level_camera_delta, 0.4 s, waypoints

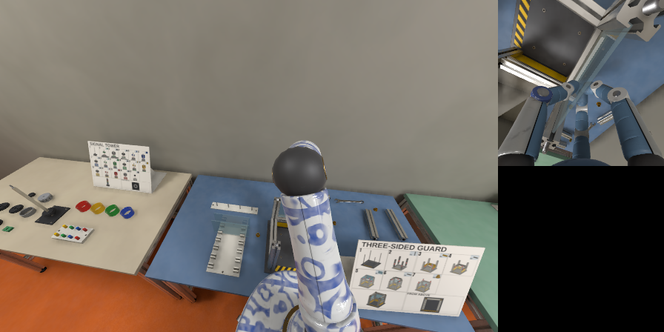R 227 643 439, 0 100 -7, 16 6 99, 2, tips 0 -11 147, 6 5 145, -5 5 146. Base. Camera 854, 0 67 74, 100 0 0

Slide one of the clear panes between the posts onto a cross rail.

R500511500500500500498t500501499i499499499m502498499 B500500500
